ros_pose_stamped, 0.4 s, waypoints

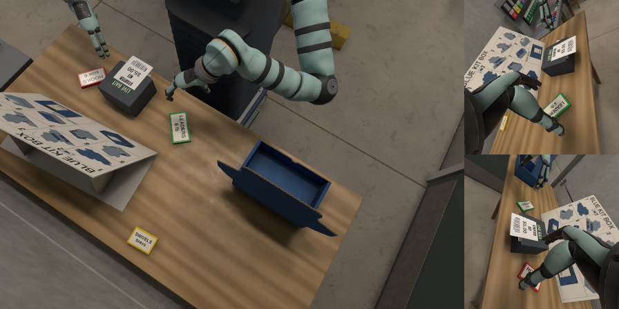R 407 -150 997, 0 0 -100, 59 80 0, 81, tips 13 -11 103, 18 89 104, 4 90 106. L 406 151 996, 0 0 -100, -67 74 0, 81, tips 12 11 103, 18 -89 104, 3 -89 105. Base. Camera 699 443 1732, -27 -13 -95, -54 84 4
right_pose: {position: {x: 0.4068, y: -0.1497, z: 0.9965}, orientation: {x: 0.313, y: 0.950, z: 0.000, w: 0.001}}
right_gripper: {position: 0.0806}
right_thumb: {thumb_x: 0.0128, thumb_y: -0.0105, thumb_z: 0.1031}
right_index: {index_x: 0.0177, index_y: 0.0891, index_z: 0.1042}
right_middle: {middle_x: 0.0037, middle_y: 0.0897, middle_z: 0.1056}
left_pose: {position: {x: 0.4061, y: 0.1510, z: 0.9963}, orientation: {x: -0.358, y: 0.934, z: -0.001, w: 0.001}}
left_gripper: {position: 0.0806}
left_thumb: {thumb_x: 0.0125, thumb_y: 0.0108, thumb_z: 0.1031}
left_index: {index_x: 0.0177, index_y: -0.0890, index_z: 0.1042}
left_middle: {middle_x: 0.0031, middle_y: -0.0892, middle_z: 0.1052}
base: {forward: 0.0000, left: 0.0000, turn_left: 0.000}

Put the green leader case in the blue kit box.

right_pose: {position: {x: 0.4771, y: -0.1882, z: 0.9376}, orientation: {x: 0.312, y: 0.948, z: -0.020, w: 0.064}}
right_thumb: {thumb_x: 0.0124, thumb_y: -0.0109, thumb_z: 0.1036}
right_index: {index_x: 0.0177, index_y: 0.0890, index_z: 0.1046}
right_middle: {middle_x: 0.0037, middle_y: 0.0899, middle_z: 0.1056}
left_pose: {position: {x: 0.4638, y: 0.1403, z: 0.9381}, orientation: {x: -0.357, y: 0.931, z: 0.026, w: 0.067}}
left_thumb: {thumb_x: 0.0125, thumb_y: 0.0109, thumb_z: 0.1033}
left_index: {index_x: 0.0176, index_y: -0.0891, index_z: 0.1046}
left_middle: {middle_x: 0.0032, middle_y: -0.0894, middle_z: 0.1052}
base: {forward: 0.0000, left: 0.0003, turn_left: 0.000}
